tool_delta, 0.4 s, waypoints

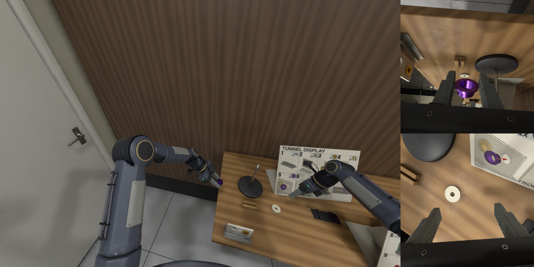R 492 646 367, -30 95 8, 91 26 33, 80. L 96 646 436, 67 72 -18, 26 0 97, 34. Base. Camera 775, 0 59 81, 100 0 0

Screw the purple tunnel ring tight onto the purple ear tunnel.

R423637470474490550500 L500500500500500500466 B500500500
